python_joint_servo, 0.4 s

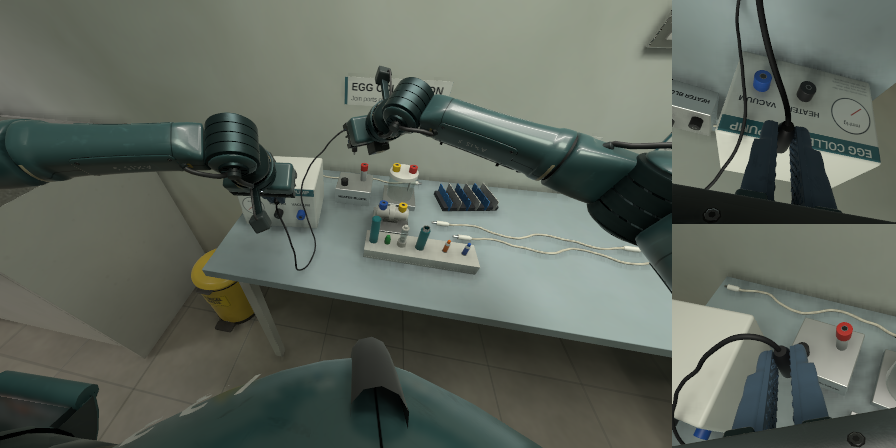R joints 90 18 -83 80 -124 54 42, 653 30 235, 70 38 -61, 49 -87 1, 12. L joints 100 49 -97 122 -119 80 -100, 494 185 177, 57 5 -82, -8 100 1, 12. Torso joints 351. Base. Camera 111 10 483, 72 9 -69, 12 -99 0
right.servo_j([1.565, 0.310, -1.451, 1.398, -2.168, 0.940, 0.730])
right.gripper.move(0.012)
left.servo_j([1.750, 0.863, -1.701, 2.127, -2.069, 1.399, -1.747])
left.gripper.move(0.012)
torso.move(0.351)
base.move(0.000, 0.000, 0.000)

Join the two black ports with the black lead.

right.servo_j([1.419, 0.272, -1.513, 1.354, -2.391, 0.809, 0.883])
right.gripper.move(0.000)
left.servo_j([1.665, 0.861, -1.753, 2.132, -2.185, 1.336, -1.714])
left.gripper.move(0.000)
